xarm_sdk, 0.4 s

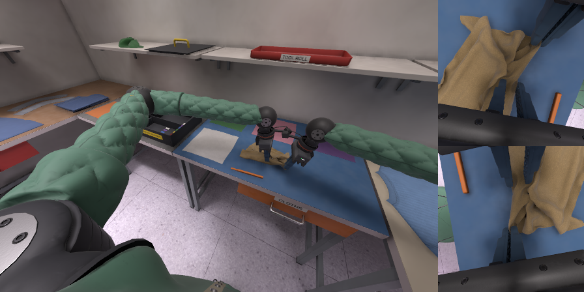R 660 -64 801, -2 24 -97, 100 9 0, 2. L 683 25 798, 1 -24 -97, -100 -3 0, 18. Base. Camera 140 34 1295, 69 31 -66, 41 -91 0
right.set_servo_cartesian([660.0, -63.8, 801.5, -179.8, -14.2, 94.9])
right.set_gripper_position(18)
left.set_servo_cartesian([683.0, 25.2, 798.3, 179.9, -14.2, -88.4])
left.set_gripper_position(141)
base.move(0.0, 0.0, 0.0)

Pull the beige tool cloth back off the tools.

right.set_servo_cartesian([659.9, -63.9, 801.5, -179.9, -14.1, 95.0])
right.set_gripper_position(0)
left.set_servo_cartesian([682.4, 34.1, 817.1, 179.9, -14.2, -88.3])
left.set_gripper_position(211)
